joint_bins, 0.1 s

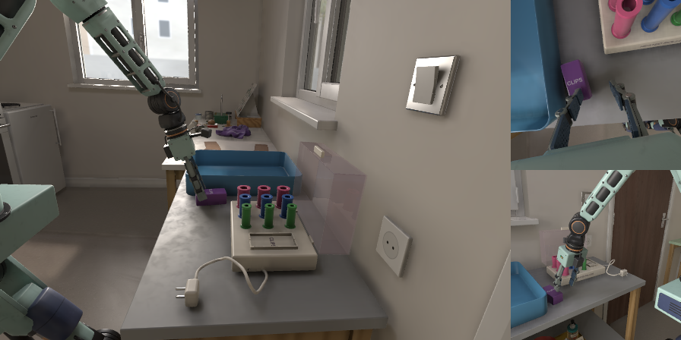R joints -66 30 -22 115 -3 21 42, 415 340 70, 33 6 -94, 15 -99 -1, 63. Torso joints 300. Base. Camera 504 -469 415, 9 94 -32, 100 -8 5

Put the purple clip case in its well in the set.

119 129 124 129 125 125 134 113 128 128 128 128
